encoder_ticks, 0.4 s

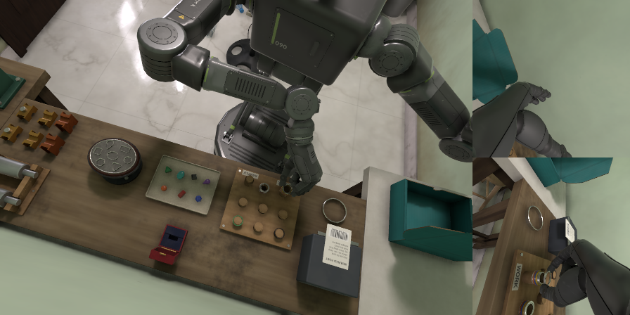R joints 103 2 -94 108 -134 67 -148, 436 165 66, 51 -11 -86, 26 97 3, 12, tips 15 27 125, 15 65 125, 6 43 69, -10 41 61, -22 40 55. L joints 18 65 62 143 73 -90 141, 358 384 378, 85 -51 10, -51 -77 38, 96, tips 15 12 123, 21 -106 124, 4 -106 125, -13 -107 122, -28 -104 102. Torso joints 188. Camera 686 82 685, -38 -11 -92, -48 87 9
3222,2075,979,3276,525,2813,366,12,15,27,125,15,65,125,6,43,69,-10,41,61,-22,40,55,2251,2785,2751,3671,2878,1023,3655,96,15,12,123,21,-106,124,4,-106,125,-13,-107,122,-28,-104,102,188

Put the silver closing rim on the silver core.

3211,2076,980,3280,516,2820,366,0,16,33,124,16,60,124,6,43,69,-10,41,61,-21,40,55,2251,2784,2751,3672,2878,1023,3655,96,15,12,123,21,-106,124,4,-106,125,-13,-107,122,-28,-104,102,188
